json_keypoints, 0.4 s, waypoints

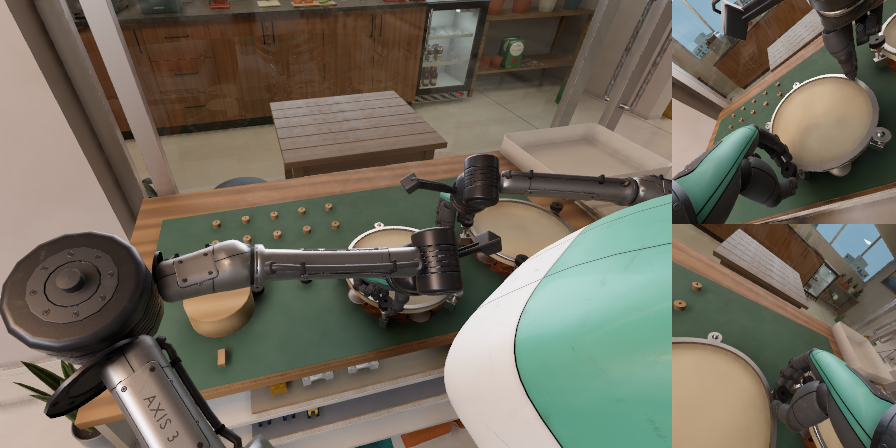R 607 -117 82, 0 0 -100, 92 -39 0, 19, tips 16 30 124, 23 63 125, 6 64 125, -10 43 56, -22 42 51. L 466 55 87, 0 0 -100, -98 -20 0, 22, tips 16 -28 124, 23 -65 126, 6 -65 125, -10 -40 66, -21 -39 60. Base. Camera 112 214 569, 75 -16 -64, -22 -98 -1
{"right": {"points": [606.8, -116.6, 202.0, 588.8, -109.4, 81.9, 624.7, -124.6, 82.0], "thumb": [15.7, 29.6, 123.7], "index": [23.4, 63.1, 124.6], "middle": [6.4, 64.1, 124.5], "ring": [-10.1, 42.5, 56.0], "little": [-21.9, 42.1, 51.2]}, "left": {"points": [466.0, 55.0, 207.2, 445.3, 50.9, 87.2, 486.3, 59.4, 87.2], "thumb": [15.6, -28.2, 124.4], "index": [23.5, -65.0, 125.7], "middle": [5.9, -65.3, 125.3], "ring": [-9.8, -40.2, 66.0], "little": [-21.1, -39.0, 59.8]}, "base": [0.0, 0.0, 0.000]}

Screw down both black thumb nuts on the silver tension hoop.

{"right": {"points": [608.4, -119.2, 216.0, 583.2, -117.9, 96.4, 629.6, -119.5, 95.6], "thumb": [16.0, 25.4, 123.1], "index": [23.3, 67.8, 124.7], "middle": [6.4, 68.7, 124.5], "ring": [-10.5, 42.1, 56.5], "little": [-21.4, 41.6, 51.5]}, "left": {"points": [466.7, 53.9, 201.5, 454.0, 55.8, 81.6, 477.5, 52.1, 81.4], "thumb": [16.1, -41.5, 120.8], "index": [22.5, -56.5, 123.2], "middle": [5.9, -58.2, 122.8], "ring": [-9.9, -41.1, 63.6], "little": [-21.3, -39.0, 57.2]}, "base": [0.1, -0.1, 0.000]}
